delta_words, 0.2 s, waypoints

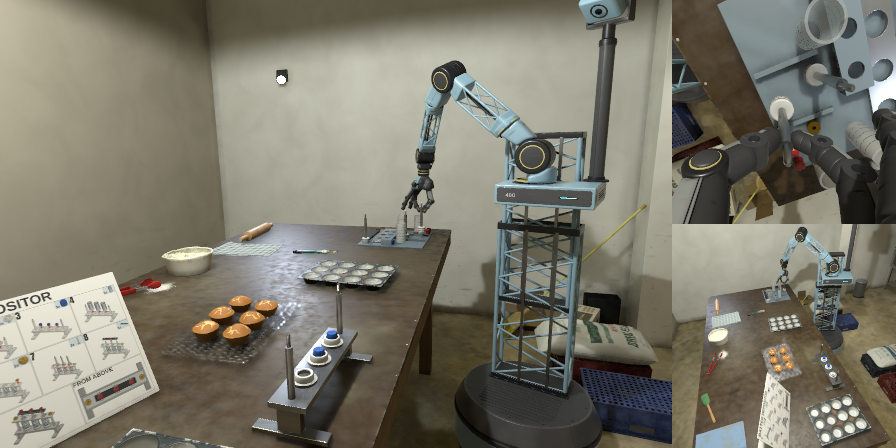R 444 394 2286, -3 100 3, -71 -5 70, 7, tips 0 -15 175, 30 99 175, 0 15 177, -30 95 176. Base. Camera 566, -1 20 98, 100 3 0

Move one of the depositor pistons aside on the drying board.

R right 3 down 15 away 3 tipaway 0 close 7t500518492i500500500m500471485r500500500 B500500500
